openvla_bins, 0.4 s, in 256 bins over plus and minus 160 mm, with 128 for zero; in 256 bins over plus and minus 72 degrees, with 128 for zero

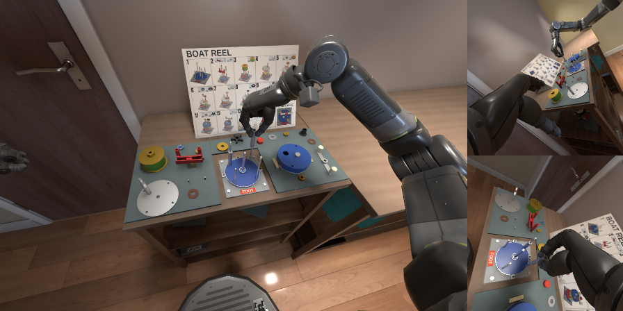R 57 -66 466, -4 65 76, -96 -25 16, 3, tips 15 37 124, 24 54 125, 6 57 125, -10 42 58, -22 41 53. L -415 58 290, 36 34 87, -70 71 1, 96, tips 15 12 123, 21 -106 124, 4 -106 125, -13 -107 122, -28 -104 102. Base. Head -13 40. Camera 459, 4 -65 -76

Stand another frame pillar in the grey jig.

130 131 131 128 126 130 0 128 128 128 128 128 128 128 128 128 128 128 128 128 128 128 128 128 128 128 128 128 255 128 128 128 128 128 128 128 128 128 128 128 128 128 128 128 128 128 128 128 128
